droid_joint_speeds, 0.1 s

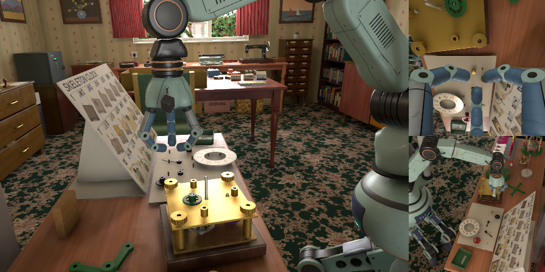R joints -36 25 76 -7 70 43, 448 320 140, 0 1 -100, 100 -9 0, 25, tips 0 -20 133, 18 10 132, -18 10 133. Torso joints 143. Base. Camera 200 816 360, 32 -89 -33, -94 -33 -2

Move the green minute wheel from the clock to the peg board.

[-0.43, -0.01, 0.13, -0.08, -0.05, 1.31, 0.82, 0.000, 0.000, 0.000, 0.000, 0.000, 0.000, 0.000, 0.000, 0.000, 0.000, 0.000, 0.000, 0.00]
